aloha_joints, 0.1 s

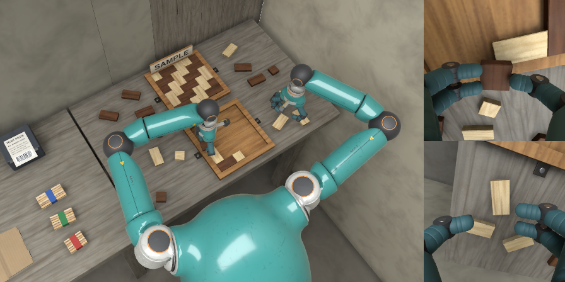R joints 117 107 -76 118 108 -92 7, 423 -369 98, 0 0 -100, 84 54 0, 44, tips 0 -31 130, 12 30 131, -12 30 131. L joints 122 34 -70 100 -84 95 -89, 428 -55 51, -1 -1 -100, -100 5 1, 28, tips 0 25 130, 12 -21 131, -12 -21 131. Torso joints 344. Base. Camera -216 254 1423, 42 -22 -88, -37 -93 5
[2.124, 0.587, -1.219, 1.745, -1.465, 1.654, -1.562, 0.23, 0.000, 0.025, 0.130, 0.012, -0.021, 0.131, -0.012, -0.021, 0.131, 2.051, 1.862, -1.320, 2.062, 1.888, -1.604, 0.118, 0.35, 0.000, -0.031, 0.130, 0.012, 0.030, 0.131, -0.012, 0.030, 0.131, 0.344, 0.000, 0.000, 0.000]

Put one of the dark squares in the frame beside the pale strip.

[2.126, 0.563, -1.232, 1.687, -1.482, 1.643, -1.450, 0.11, 0.000, 0.019, 0.127, 0.012, -0.016, 0.129, -0.012, -0.016, 0.129, 2.050, 1.862, -1.320, 2.063, 1.887, -1.602, 0.119, 0.35, 0.000, -0.031, 0.130, 0.012, 0.030, 0.131, -0.012, 0.030, 0.131, 0.344, 0.000, 0.000, 0.000]
